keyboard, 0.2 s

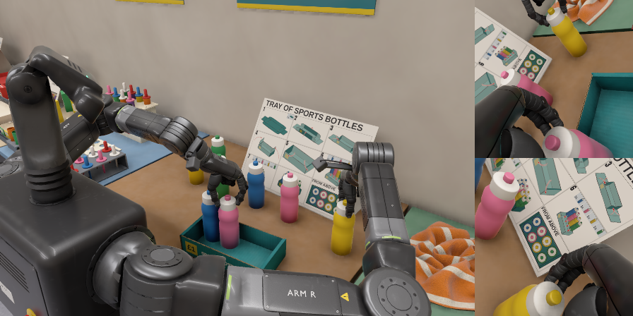R 254 556 751, 0 100 0, 12 0 99, 33, tips 15 22 124, 25 71 125, 6 68 125, -10 41 61, -21 40 55. L -46 551 787, 0 100 0, -98 0 -22, 35, tips 15 -20 124, 24 -70 125, 6 -69 125, -10 -43 56, -22 -42 51. Base. Camera 699, -2 48 88, 100 4 0

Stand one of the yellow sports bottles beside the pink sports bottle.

R> a1 r3 w1 x15 thumb -1 -8 4 index 1 4 1 middle 1 4 3 ring 0 0 -2 little -1 0 -1 L> x15 thumb 0 5 2 index 0 -2 1 middle 0 -3 1
